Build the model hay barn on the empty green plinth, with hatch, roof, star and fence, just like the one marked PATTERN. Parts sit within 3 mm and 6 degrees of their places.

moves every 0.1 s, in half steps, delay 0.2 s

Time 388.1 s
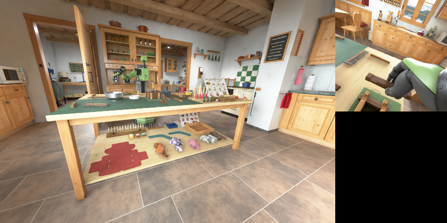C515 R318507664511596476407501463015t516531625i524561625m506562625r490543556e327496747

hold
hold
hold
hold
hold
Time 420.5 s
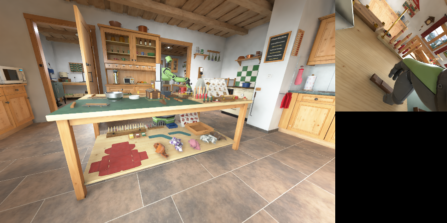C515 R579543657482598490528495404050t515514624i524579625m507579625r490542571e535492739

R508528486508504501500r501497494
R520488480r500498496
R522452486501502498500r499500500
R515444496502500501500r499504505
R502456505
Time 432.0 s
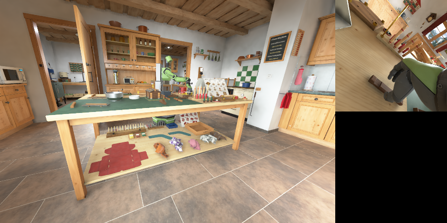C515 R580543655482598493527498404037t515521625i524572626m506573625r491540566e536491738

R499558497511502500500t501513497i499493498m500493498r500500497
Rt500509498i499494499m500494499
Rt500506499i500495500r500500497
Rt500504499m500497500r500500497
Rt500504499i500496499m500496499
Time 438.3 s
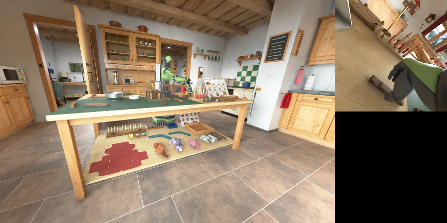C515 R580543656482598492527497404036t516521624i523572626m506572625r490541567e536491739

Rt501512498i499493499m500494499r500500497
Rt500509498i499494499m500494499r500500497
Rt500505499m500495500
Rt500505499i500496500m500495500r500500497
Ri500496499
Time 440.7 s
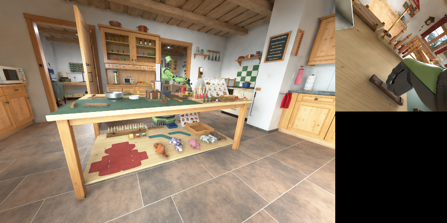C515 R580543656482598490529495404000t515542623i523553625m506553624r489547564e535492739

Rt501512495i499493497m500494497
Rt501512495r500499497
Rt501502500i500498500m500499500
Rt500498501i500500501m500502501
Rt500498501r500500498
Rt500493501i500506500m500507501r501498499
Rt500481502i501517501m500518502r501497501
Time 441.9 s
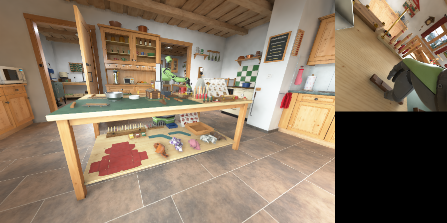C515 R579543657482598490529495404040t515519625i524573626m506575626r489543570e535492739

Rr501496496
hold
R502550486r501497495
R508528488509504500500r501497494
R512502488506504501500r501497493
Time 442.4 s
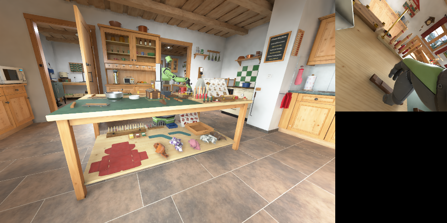C515 R580543656482598490529496404050t515514624i523579625m506579625r490542570e535492739

R511488490506504501500r501497493
R507474494507504499500r500498496
R504462506504504500500r500499497
R503464508r499501502
R504484502r499503505
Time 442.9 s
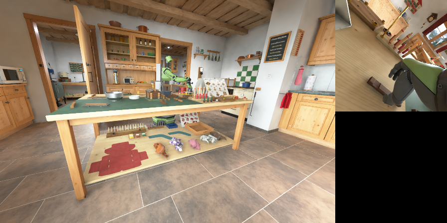C515 R580540655480598494526500404050t515514624i523579625m506579625r491538562e535491738

R502500496
hold
R498502499
hold
hold
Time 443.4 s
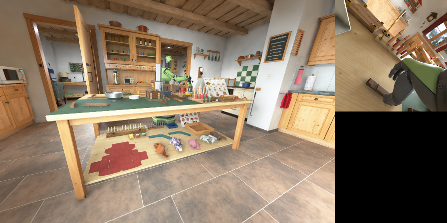C515 R581536656480598495526500403050t515514624i523579625m506579625r490540566e535490738

hold
hold
R500502500
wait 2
R498512499
R496524498t500504500i500496500m500496500
R495540498502500501500t500505500i500495500m500495500
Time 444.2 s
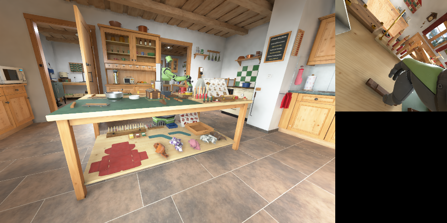C515 R581536656480598495526500403050t515514624i523579625m506579625r490540566e535490738

R495550498503500499500t500505500i500495500m500495500
R496548498t500504500i500495500m500495500
R498542499499500497500t500504500m500497500
R498550499503500499500i500499500
R498556499t500509499i500496500m500496499r500500497
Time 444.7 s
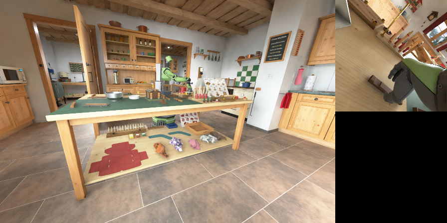C515 R580543655481598494526499404038t515520624i523572625m506572625r490541566e535491738

R498558499508500501500t501513497i500493499m500493498
Rt501514497i499492499m500492498r500500497
Rt501511497i499493498m500493498r500500497
Rt500507498i500495499m500495499
Rt500505499i500496499m500496499r500500497
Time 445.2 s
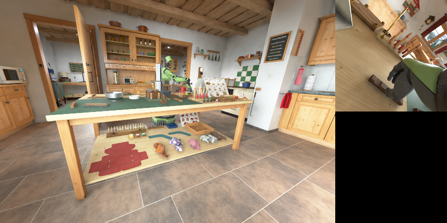C515 R579543656482598491528496404015t516534622i523564624m506564623r489543567e535492739

Ri500497500m500497500
Rt500503500i500497500m500497500r500500496
Rt500503500i500497500m500497500
Rt500503500i500497500m500497500
Rt500503500i500497500m500497500r500499496
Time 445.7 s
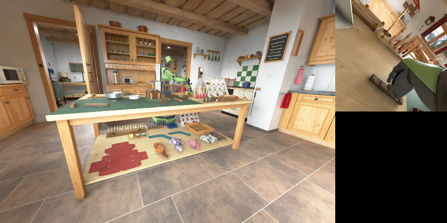C515 R579543656482598490528496404003t516541620i523559624m506559623r489545566e535492739

Rt500503500i500497500m500497500
Rt500504499i500497499m500497499r500499496
Rt500504499i499496499m500497500r500499496
Rt500504499m500497500
Rt499497502i500500501m500501502r501499496
Rt499494502i501501501m500502501r501499496
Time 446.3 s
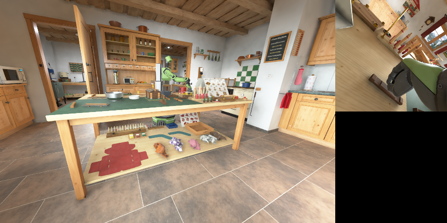C515 R579543656482598490528496404000t516545621i523555624m506553623r489546565e535492739

Rm500502501r501498497
Rt500502499i500497499m500498499r500497498
Rt501510497i499494498m500495498r500498498
Rt501511496m500495498r500499497
Rt501508497
Rt500499500i500499500m500500501r500499496
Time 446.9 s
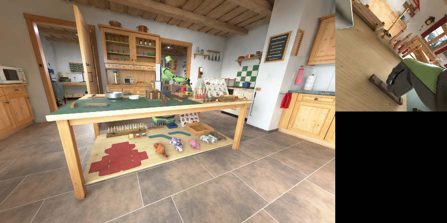C515 R579543656482598490529496404000t515543622i523553624m506553623r489546565e535492739

R501556492t500496502i500501501m500502501r500499496
Rr501498497
Rm500501500r501497498
Rt501505498i499497499m500497499
Rt501511496i499494498m499494498
Rt501511496i499494498r500499496
Rt501506498i500497499m500497499
Rt500498501i500501500m500501501
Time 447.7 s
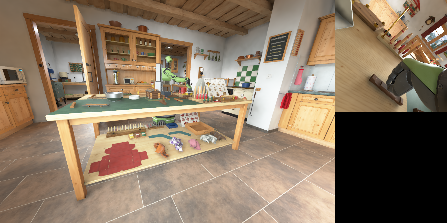C515 R579543656482598490529496404000t516543622i523552624m506551623r489546565e535492739

hold
Ri500499500r501498498
Ri500499500r500498499
Rt500493501i501506501m501507501
Rt499481502i501517502m501519502r500497501
Rt500475501i500522501m500522501r501497500
Rt500480500i499520500m500520500r501497500
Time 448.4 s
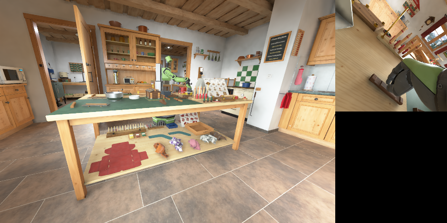C515 R579543656482598490529496404003t515538624i524556625m506556625r489546566e535492739

Rr501496499
Ri500505499
Rt500498500r501495498
hold
Rr501496496
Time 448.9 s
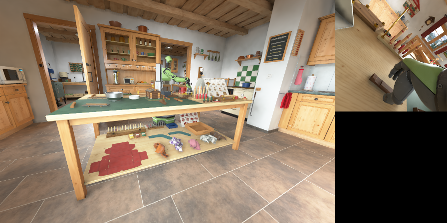C515 R579543657482598490529496404049t515515624i523579626m506579626r489543570e535492739

R502552490
R508528488508504501500r501496495
R512504488506504501500r501496494
R513488491r501497493
R510476498507504499500r500499496
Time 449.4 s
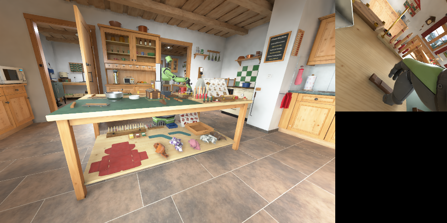C515 R579543656480598491528497404050t515514624i524579625m506580626r490539568e535493739

R506462507504504500500r500499496
R503464508r499502502
R502484501
hold
R499504497r500502502
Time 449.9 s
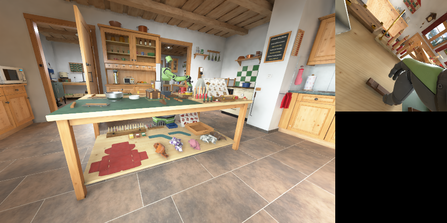C515 R581536656480598494526500403050t515514624i524579625m506580626r490538563e535490738

hold
hold
hold
hold
hold
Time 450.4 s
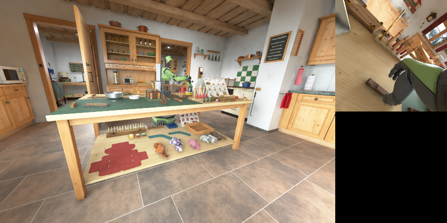C515 R581536656480598495526500403050t515514624i524579625m506580626r490540566e535490738

hold
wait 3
R498514499
R496526498502500501500t500504500i500496500m500495500
R495542498t500505500i500495500
R495550498503498499500t500505500i500495500m500495500
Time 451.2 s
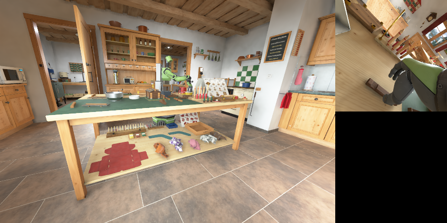C515 R580538656480598495526500403050t515514624i524579625m506579626r490540566e535490738

R496550498501498498500t500504500i500495500m500495500
R500544500t500501500i500499500m500499500
R500552500503500499500t500504499i500498500m500497499
R498558499t500510498i499496499m500495498r500500497
R499558497t501514497i499493499m500493498r500500497
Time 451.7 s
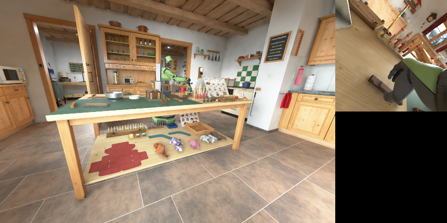C515 R580543656482598492527498404038t515520624i524573625m506573626r490541566e535491738

Rt501513498i499493499m500493499r500500497
Rt501509498i500494499m500494499r500500497
Rt500506499i500495499m500495499
Rt500505499i500495499m500496499r500500497
Rt500504500i500496500m500496500
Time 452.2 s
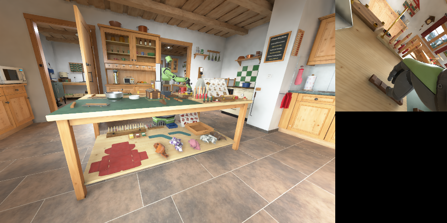C515 R579543656482598491528496404012t516536621i523564624m506563623r490543566e535492739

Rt500504499i500497500
Rt500504499i500497500m500496500r500499496
Rt500504499i500496499r500499496
Ri500497500m499497500r500499496
Rt500503500i500497500m499497500r500499496
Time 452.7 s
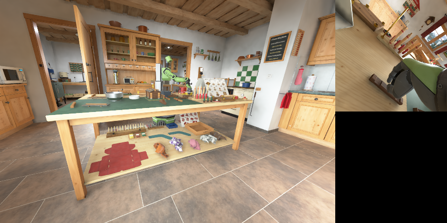C515 R579543656482598490528496404002t516542620i523559623m506558623r489545566e535492739

Rr500499496
Rt500503499i500497499m500497499r500499496
Rt500504499i499496499m500497499r500500496
hold
Rt499496502i500500501m500502501
Rt499493503i501502501m501503502
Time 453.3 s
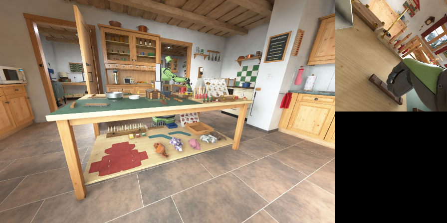C515 R579543656482598490528496404000t516545621i523555624m506553622r489547564e535492739

Ri501501501r501498498
Rt500502500i500498500m500498500r501497498
Rt501511496i499494498m500495498
Rt501512496i499494498m499494498r500499497
Ri499495498
Rt500499500i500499500m500500501
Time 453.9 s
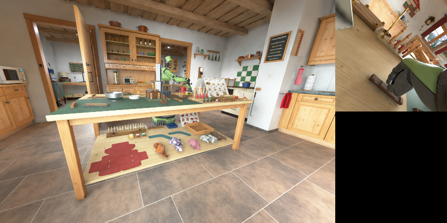C515 R579543656482598490529496404000t515544622i523553624m506553623r489546565e535492739

Rt500496502i500501501m501502501
Rm501501501r500498497
Rt500498501r500497498
Rt501505498i499496499m500497499
Rt501512495i499493497m499494497
Rm499494497r501499496
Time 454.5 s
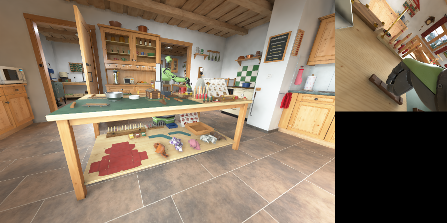C515 R579543656482598490528496404000t515541623i523554625m507553625r489546565e535492739

Rt501507498i499497499m499497499
Rt500498501i500501501m500501501
R501558492r500499497
Rr500499499
Rt500493501i501506501m501507501r500498500
Rt500481502i501517501m501517501
Rt500475501i500520500m500522500r501496502
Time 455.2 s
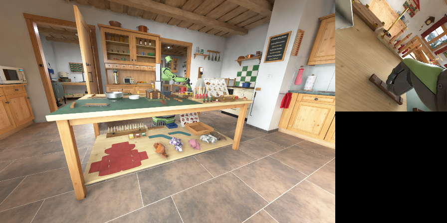C515 R579543656482598490529496404000t515541623i523554625m506553625r489547566e535492739

Rt500479500i500520499m500520500r501496501
Rr501495500
Ri500506500r501496498
Rr501496497
Rr501496496
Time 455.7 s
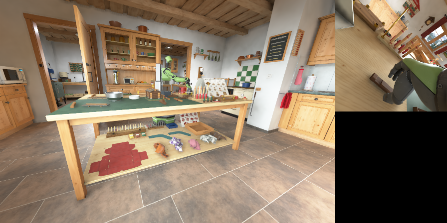C515 R579543657482598490529495404049t515515624i524579625m507578625r489544571e535492739

Rr501496495
R515538481r500497495
R524480480501502498500r500500498
R527450488498496499500r499502501
R523440493502496501500r499503504
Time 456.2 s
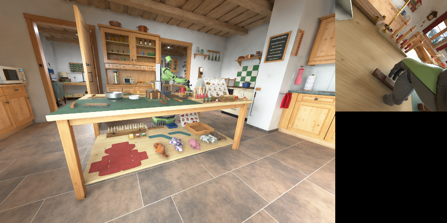C515 R578549656481598493525498403051t515514624i524579625m507579625r491536561e534494739

R505454498508500506500r499503504
R498468504r499502503
R497472503505500504500
R497484501r500500501
hold
